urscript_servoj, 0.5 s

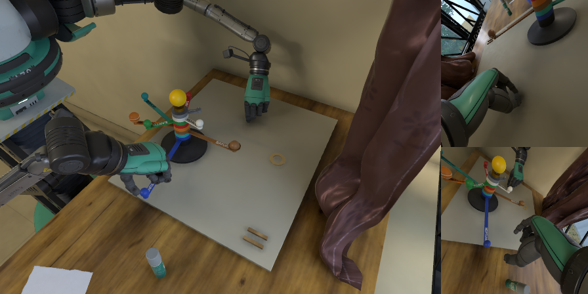R joints 64 27 -40 96 71 -86 -22, 537 -39 155, 0 0 -100, 32 95 0, 37, tips 15 11 124, 15 82 125, 6 44 75, -10 40 66, -21 39 60. L joints 95 61 -104 63 134 -62 -83, 567 384 24, -1 1 -100, -37 93 1, 3, tips 15 -34 124, 16 -60 125, 6 -44 69, -10 -40 61, -21 -39 56. Torso joints 190. Base. Camera 838 -269 641, -34 58 -74, 86 50 0
servoj([1.1241, 0.4641, -0.6966, 1.6801, 1.2432, -1.4984, -0.3839]) # right
rq_move(157) # right
set_thumb([0.015, 0.011, 0.124]) # right
set_index([0.015, 0.082, 0.125]) # right
set_middle([0.006, 0.044, 0.075]) # right
set_ring([-0.010, 0.040, 0.066]) # right
set_little([-0.021, 0.039, 0.060]) # right
servoj([1.6617, 1.0621, -1.8107, 1.0953, 2.3474, -1.0878, -1.4418]) # left
rq_move(248) # left
set_thumb([0.015, -0.034, 0.124]) # left
set_index([0.016, -0.060, 0.125]) # left
set_middle([0.006, -0.044, 0.069]) # left
set_ring([-0.010, -0.040, 0.061]) # left
set_little([-0.021, -0.039, 0.056]) # left
set_torso([0.190])
set_base([0.000, 0.000, 0.0000])

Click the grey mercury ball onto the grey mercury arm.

servoj([1.1235, 0.4651, -0.6960, 1.6816, 1.2436, -1.4984, -0.3838]) # right
rq_move(158) # right
set_middle([0.006, 0.044, 0.074]) # right
servoj([1.7220, 1.0957, -1.7942, 1.1637, 2.3016, -1.1312, -1.3772]) # left
rq_move(255) # left
set_thumb([0.016, -0.041, 0.122]) # left
set_index([0.017, -0.054, 0.123]) # left
set_middle([0.007, -0.044, 0.066]) # left
set_ring([-0.010, -0.041, 0.060]) # left
set_little([-0.021, -0.040, 0.054]) # left
set_base([0.000, 0.000, -0.0005])
